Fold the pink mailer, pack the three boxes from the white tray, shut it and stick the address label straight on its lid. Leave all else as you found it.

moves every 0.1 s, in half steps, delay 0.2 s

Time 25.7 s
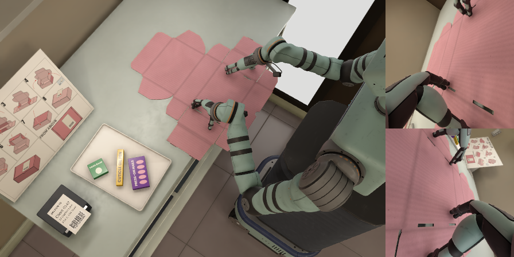C567 R558832454492595530402498480081t514493603i518589604m503590605e653807437 L521832404473595486552502415081t512510603i518411604m503410605e562806320

hold
hold
hold
hold
hold
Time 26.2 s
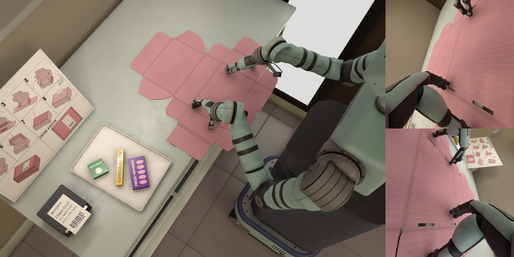C567 R558832454492595530402498480081t514493603i518589604m503590605e653807437 L521832404473595486552502415081t512510603i518411604m503410605e572809325

hold
hold
hold
hold
hold
Rt502501500
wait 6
R500498500 L500494500t500498501m500501500
R495488503500500503500 L495484503501500502500t500489501i500506501m500506500e487496502
R490478510498498504500 L493472507504500502500t500484501i500511501m500512500e472492498
R479478512498492501500t499497501 L501468504507502503500t500489501i500512501m500512500e466492487
